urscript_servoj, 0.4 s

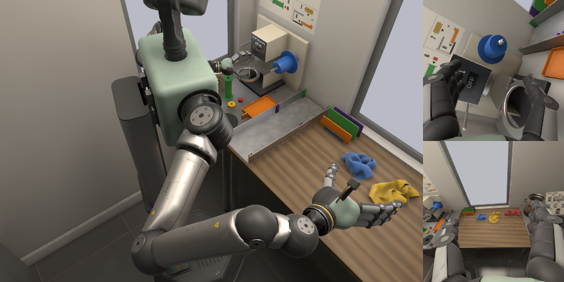R joints 110 136 -67 118 -58 41 171, 321 -552 673, 90 32 -29, 33 -94 -3, 126, tips 0 -75 145, 23 74 147, 0 74 147, -23 74 147. L joints -25 48 0 80 9 31 72, 523 527 221, 98 -18 -8, -14 -37 -92, 112, tips 0 66 145, 23 -63 147, 0 -64 147, -23 -64 147. Torso joints 941. Base. Camera -100 -846 1317, 18 64 -75, 95 -32 -4
servoj([1.9155, 2.3805, -1.1706, 2.0677, -1.0183, 0.7143, 2.9902]) # right
rq_move(0) # right
set_thumb([0.000, -0.075, 0.145]) # right
set_index([0.023, 0.074, 0.147]) # right
set_middle([0.000, 0.074, 0.147]) # right
set_ring([-0.023, 0.074, 0.147]) # right
servoj([-0.4345, 0.8365, 0.0020, 1.4019, 0.1548, 0.5424, 1.2485]) # left
rq_move(28) # left
set_thumb([0.000, 0.066, 0.145]) # left
set_index([0.023, -0.063, 0.147]) # left
set_middle([0.000, -0.064, 0.147]) # left
set_ring([-0.023, -0.064, 0.147]) # left
set_torso([0.941])
set_base([0.000, 0.000, 0.0000])

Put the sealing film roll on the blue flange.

servoj([-0.6886, 0.8062, 0.2187, 1.5555, 0.1207, 0.4333, 1.5045]) # left
rq_move(0) # left
set_thumb([0.000, 0.080, 0.142]) # left
set_index([0.023, -0.078, 0.143]) # left
set_middle([0.000, -0.078, 0.144]) # left
set_ring([-0.023, -0.078, 0.144]) # left
set_base([0.000, 0.000, 0.0002])
